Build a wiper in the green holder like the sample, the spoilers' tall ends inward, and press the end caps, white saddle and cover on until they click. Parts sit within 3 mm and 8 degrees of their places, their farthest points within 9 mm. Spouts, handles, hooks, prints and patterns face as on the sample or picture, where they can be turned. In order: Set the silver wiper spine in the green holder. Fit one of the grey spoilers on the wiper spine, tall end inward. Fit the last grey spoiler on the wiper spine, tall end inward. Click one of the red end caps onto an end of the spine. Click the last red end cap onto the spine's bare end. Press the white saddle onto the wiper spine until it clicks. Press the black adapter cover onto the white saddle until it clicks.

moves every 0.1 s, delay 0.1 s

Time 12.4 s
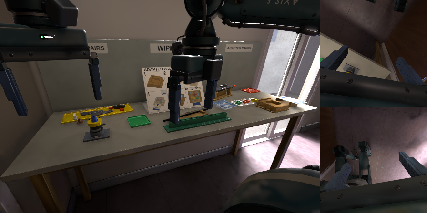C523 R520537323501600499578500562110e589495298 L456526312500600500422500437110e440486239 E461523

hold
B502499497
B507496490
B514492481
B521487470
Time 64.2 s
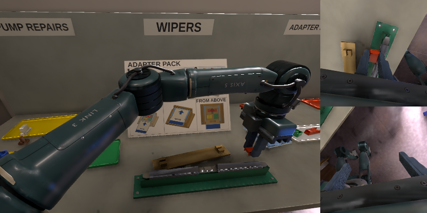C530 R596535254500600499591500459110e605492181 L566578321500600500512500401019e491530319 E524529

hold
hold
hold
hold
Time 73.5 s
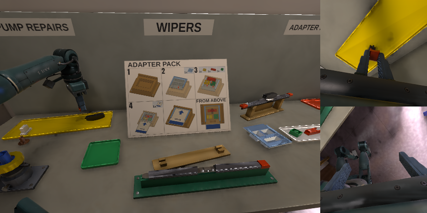C530 R596535254500600499591500459110e605492181 L416577383500600501437499578019e397536310 E524529

L527500472499541500500e489500488
L527500472499541500500
L527500472499541499500
L527500473499542499500
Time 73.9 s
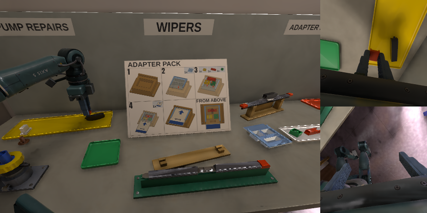C530 R596535254500600499591500459110e605492181 L427576371500600500492499600019e392536305 E524529

L527500473500542500500
L527501473500541500500
L527500473499541500500
L527500473499541500500
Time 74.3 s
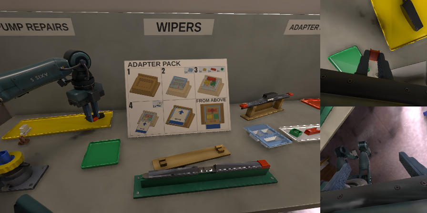C530 R596534254500600499591500459110e605492181 L438576360500600501550500587019e390538303 E524529

L527500473499542500500
L527500473499541500500e502496502
L527500473500541500500e503495503
L527500473500541500500e504495504
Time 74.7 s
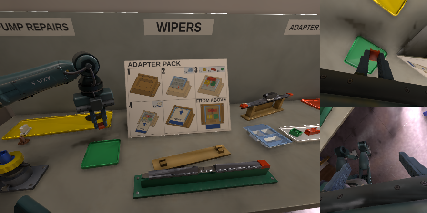C530 R596534254500600499591500459110e605492181 L450577348499600499590501543019e391537304 E524529

L526500473499542500500
L526500473499542500500
L527500473499541500500
L527500473500541500500
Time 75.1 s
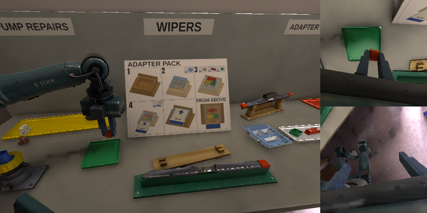C530 R596534254500600499591500459110e605492181 L460576337499600500599501484019e394535306 E524529

L527500474500541499500
L527500473499541499500
L527500473499541500500e518490514
L527501474500541500500e520489514
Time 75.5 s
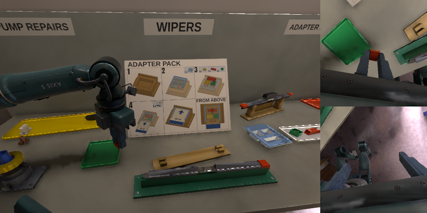C530 R596534254500600499591500459110e605492181 L472576326499600500573501432019e399533311 E524529

L525502475500539500500
L522504477499535500500
L516505483499525500500
L510506490500516500500
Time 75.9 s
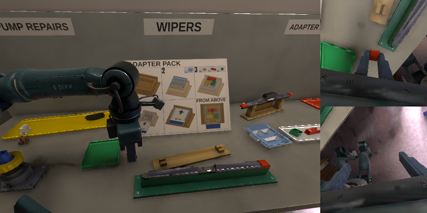C530 R596534254500600499591500459110e605492181 L482577315498600501526501403019e408530317 E524529

L505504496
hold
L500500500499500500500
hold
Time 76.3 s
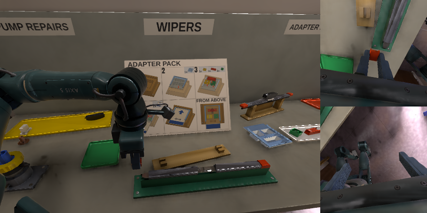C530 R596534254500600499591500459110e605492181 L485579313499600501511501401019e411530319 E524529

L500500500500500500500
L500500499
L504502495
L508504491
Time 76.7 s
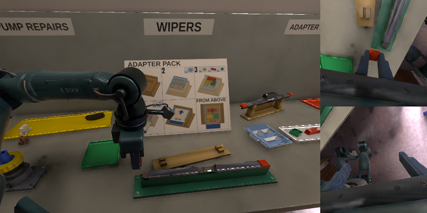C530 R596534254500600499591500459110e605492181 L485579313499600500511500401019e411530319 E524529

L511507488500500499500
L511508487
L508509490
L504510496
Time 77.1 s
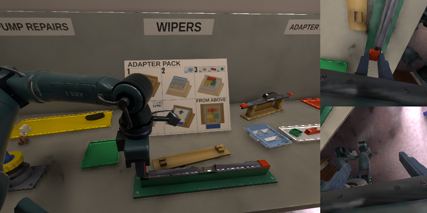C530 R596534254500600499591500459110e605492181 L489581308499600501511501401019e415530322 E524529

L505507500
L508503501
L506502501
L503504501
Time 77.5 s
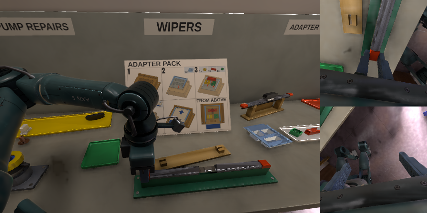C530 R596534254500600499591500459110e605492181 L491584307499600500511500401019e418530323 E524529

L500508500
L500511500e500501500
L500511500
hold
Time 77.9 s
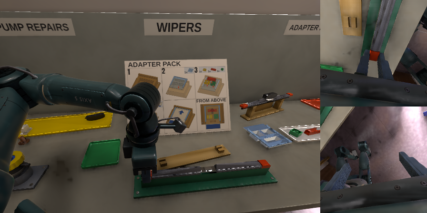C530 R596534254500600499591500459110e605492181 L492585308500600501511501401019e418530324 E524529

hold
L500506500500500500500
L500501500501500500516
L500500500
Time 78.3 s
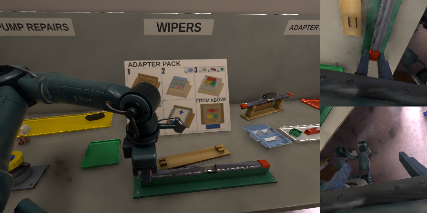C530 R596534254500600499591500459110e605492181 L492585307499600501511501401019e418529324 E524529

hold
hold
hold
hold
L499492500
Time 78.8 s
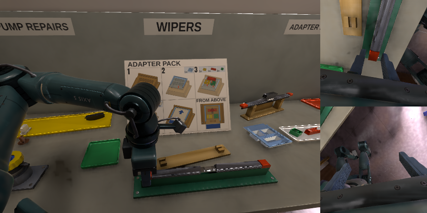C530 R596534254500600499591500459110e605492181 L492585307499600502511502401035e418529323 E524529

L497484502500499500495
L485482507500494500500
L471485513499489500500
L457490518499484500500
